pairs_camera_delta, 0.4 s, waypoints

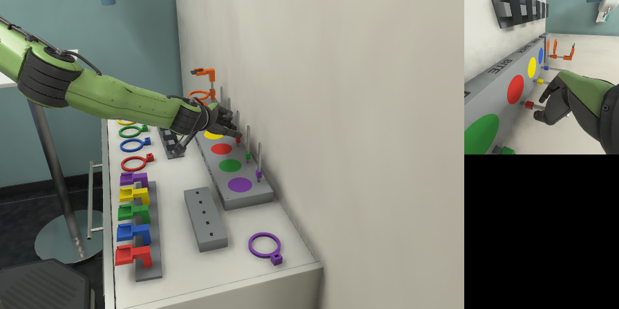R 9 -65 1057, 81 33 49, -28 -52 81, 11, tips 15 29 124, 16 65 125, 6 43 69, -10 40 64. Base. Camera 602, 0 -84 -54

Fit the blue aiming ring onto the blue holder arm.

position x=-27 y=-10 z=-17 rotation rx=+0.4 ry=-15.2 rz=+0.1 grip=+9 thumb thumb_x=+0 thumb_y=-6 thumb_z=+0 index index_x=-1 index_y=+5 index_z=+0 middle middle_x=+0 middle_y=+0 middle_z=+4 ring ring_x=+0 ring_y=+0 ring_z=+2 | base forward=+0 left=+0 turn_left=+0.0
